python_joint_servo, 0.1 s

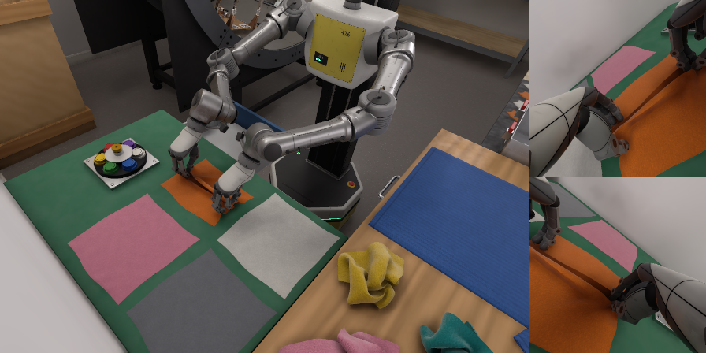R joints 66 24 -56 69 34 -70 57, 836 -72 837, 4 0 -100, 100 -1 4, 0, tips 19 52 131, 28 62 136, 7 58 134, -11 46 60. L joints 78 35 -73 51 -111 51 -148, 836 121 836, 0 0 -100, -99 10 -1, 37, tips 14 -25 134, 26 -77 136, 6 -79 135, -11 -43 71. Torso joints 627. Base. Camera 1260 582 1593, -55 -43 -71, -65 75 6
right.servo_j([1.149, 0.416, -0.986, 1.208, 0.592, -1.225, 1.002])
right.gripper.move(0.000)
right.move_thumb(0.019, 0.052, 0.131)
right.move_index(0.028, 0.062, 0.136)
right.move_middle(0.007, 0.058, 0.134)
right.move_ring(-0.011, 0.046, 0.060)
left.servo_j([1.369, 0.619, -1.271, 0.895, -1.943, 0.895, -2.579])
left.gripper.move(0.037)
left.move_thumb(0.014, -0.025, 0.134)
left.move_index(0.026, -0.077, 0.136)
left.move_middle(0.006, -0.079, 0.135)
left.move_ring(-0.011, -0.043, 0.071)
torso.move(0.627)
base.move(0.000, 0.000, 0.000)

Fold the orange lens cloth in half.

right.servo_j([1.148, 0.414, -0.987, 1.205, 0.593, -1.222, 1.001])
right.move_thumb(0.022, 0.077, 0.117)
right.move_index(0.022, 0.043, 0.127)
right.move_middle(0.006, 0.044, 0.126)
left.servo_j([1.367, 0.616, -1.271, 0.890, -1.942, 0.893, -2.581])
left.gripper.move(0.049)
left.move_thumb(0.013, -0.016, 0.134)
left.move_index(0.026, -0.085, 0.136)
left.move_middle(0.007, -0.081, 0.135)
